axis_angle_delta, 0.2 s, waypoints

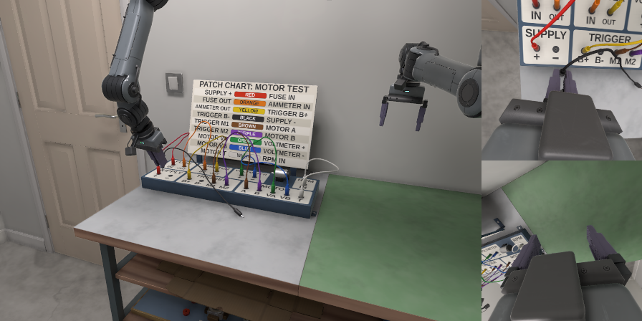R 369 -78 1121, 0 2 -100, 1 -100 -2, 94. L -32 587 986, 46 2 -89, 6 -100 1, 11. Base. Camera -732 -156 1353, 80 49 -34, 52 -85 1

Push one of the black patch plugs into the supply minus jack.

right position: 0.0 0.0 0.0
left position: 2.3 1.0 -1.3; rotation: 0.13 -0.68 0.72 13.2; gripper: 0.0
base: 0.0 0.0 0.0
